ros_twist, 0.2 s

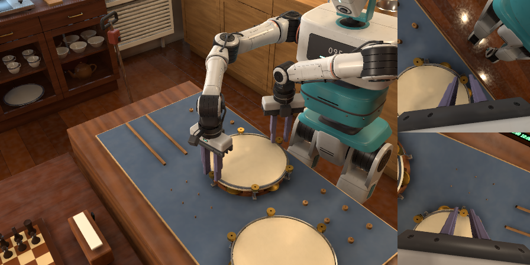R 604 -109 74, 0 0 -100, 5 -100 0, 34. L 322 -60 75, 0 0 -100, -77 63 0, 34. Base. Camera 1224 536 953, -52 -58 -62, -72 69 -5

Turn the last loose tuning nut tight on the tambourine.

right_twist: {linear: {x: 0.000, y: 0.000, z: 0.000}, angular: {x: 0.00, y: 0.00, z: 1.33}}
right_gripper: {position: 0.019}
left_twist: {linear: {x: 0.000, y: -0.002, z: 0.000}, angular: {x: 0.03, y: -0.02, z: 1.35}}
left_gripper: {position: 0.019}
cmd_vel: {linear: {x: 0.000, y: 0.000}, angular: {z: 0.00}}
